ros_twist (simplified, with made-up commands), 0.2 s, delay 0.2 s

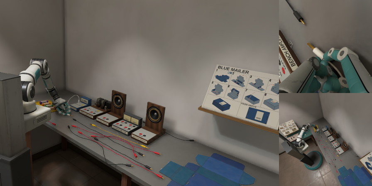R 634 146 11, -3 -65 -76, 62 58 -53, 20, tips 0 22 112, 8 -4 142, -16 -17 84, -6 5 142, -16 -5 146. Base. Camera -771 -934 787, 91 29 -30, 33 -94 9

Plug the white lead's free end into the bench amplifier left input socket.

twist: {linear: {x: 0.002, y: -0.012, z: 0.121}, angular: {x: 0.36, y: 0.06, z: -0.14}}
gripper: {position: 0.020}
thumb: {thumb_x: 0.000, thumb_y: 0.000, thumb_z: 0.000}
index: {index_x: 0.000, index_y: 0.000, index_z: 0.000}
middle: {middle_x: 0.000, middle_y: 0.000, middle_z: 0.000}
ring: {ring_x: 0.000, ring_y: 0.000, ring_z: 0.000}
little: {little_x: 0.000, little_y: 0.000, little_z: 0.000}
cmd_vel: {linear: {x: 0.000, y: 0.000}, angular: {z: 0.00}}
